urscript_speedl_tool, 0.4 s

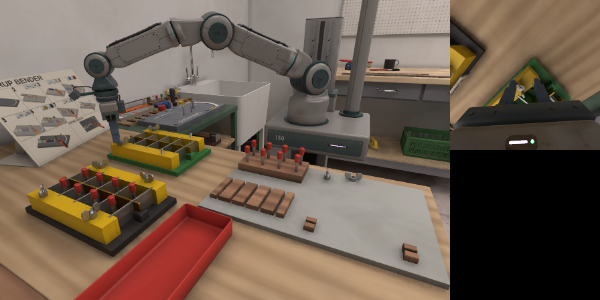R -364 284 784, 1 100 1, -38 -1 93, 38. Base. Camera 371, -1 40 92, 100 3 0

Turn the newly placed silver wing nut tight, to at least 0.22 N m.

speedl(in_tool([-0.043, 0.063, -0.001, 0.00, -0.02, -0.37]), a=5)
rq_move(168)
set_base([0.000, 0.000, 0.002])
